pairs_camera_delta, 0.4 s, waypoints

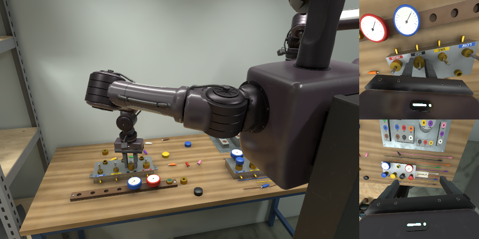R 472 -132 1072, -1 91 42, 93 -15 34, 110. L -206 193 1042, 0 90 43, -100 -3 5, 29. Base. Camera 673, 1 -91 -42

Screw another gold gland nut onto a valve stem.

R: position x=-1 y=+0 z=+0 | L: position x=+0 y=+1 z=+0 rotation rx=-0.2 ry=+46.5 rz=+21.7 grip=-6 | base forward=+0 left=+0 turn_left=+0.0
